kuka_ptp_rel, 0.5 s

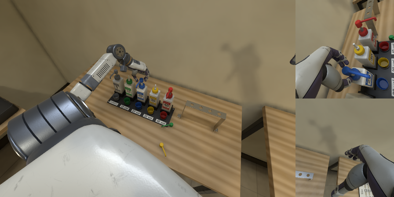R joints 104 18 -75 82 -113 94 -120, 625 -26 573, 0 0 -100, 100 0 0, 96, tips 15 -12 123, 21 106 124, 4 106 125, -13 107 122, -28 104 102. L joints 1 48 17 93 73 -76 -42, 485 473 229, 3 -2 -100, -84 54 -4, 34, tips 14 -23 124, 24 -71 125, 7 -71 125, -10 -40 60, -22 -40 54. Torso joints 849. Base. Head 44 52. Camera 104 52 773, 44 42 -79, 69 -72 0

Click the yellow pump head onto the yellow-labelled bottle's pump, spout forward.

R: PTP_REL {A1 0.01, A2 0.05, A3 0.02, A4 0.09, A5 0.01, A6 0.02, A7 0.03}
L: PTP_REL {A1 -0.52, A2 1.29, A3 2.11, A4 5.64, A5 -0.24, A6 -2.78, A7 6.56}
L: GRIP(33.9)
L: SET_thumb({thumb_x 0.9, thumb_y -0.8, thumb_z 1.0})
L: SET_middle({middle_x -1.1, middle_y 1.7, middle_z 1.1})
L: SET_ring({ring_x 0.1, ring_y 0.0, ring_z 2.6})
L: SET_little({little_x -0.3, little_y 0.0, little_z 3.0})
